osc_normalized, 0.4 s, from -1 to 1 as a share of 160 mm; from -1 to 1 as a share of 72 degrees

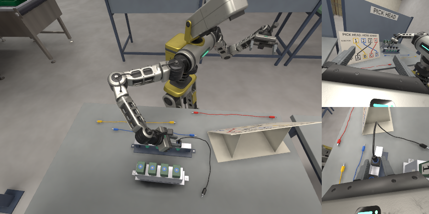R 238 -470 131, 47 55 -69, 79 -62 4, 35. L 366 223 336, 20 -98 -7, -98 -20 -1, 110. Base. Camera 387 -743 842, -39 45 -80, 79 61 -5

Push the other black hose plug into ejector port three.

[-0.120, -0.136, 0.257, 0.000, 0.000, 0.000, 0.37, 0.000, 0.000, 0.000, 0.000, 0.000, 0.000, -1.00, 0.000, 0.000, 0.000]
